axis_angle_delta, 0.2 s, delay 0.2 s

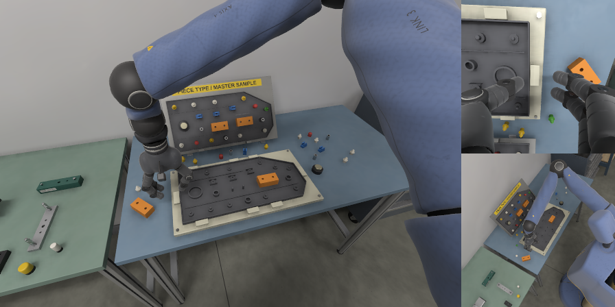R 538 180 71, 1 1 -100, -20 98 0, 46, tips 0 -35 176, 15 33 178, -15 33 178. Head -2 43. Camera 140 -4 595, 73 -2 -68, -3 -100 0

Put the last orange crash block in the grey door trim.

position: -1.4 6.9 0.0; rotation: -0.01 0.01 1.00 18.3; gripper: 4.6; thumb: 0.0 0.0 0.0; index: 0.0 0.0 0.0; middle: 0.0 0.0 0.0
